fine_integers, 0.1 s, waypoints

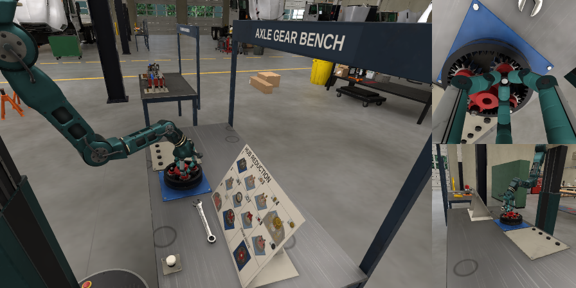R 491 178 94, -1 0 -100, -99 -15 0, 13, tips 0 -14 151, 14 8 151, -12 7 151. Base. Camera 381 -666 708, 26 84 -49, 96 -28 2
49146,17786,9411,23805,-20489,-94,1269,0,-1395,15142,1361,786,15089,-1237,714,15130,0,0,0

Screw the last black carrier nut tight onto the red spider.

49282,17761,9436,15861,-27135,-101,22,0,448,14041,-967,-544,13515,1127,-636,13432,24,0,-3
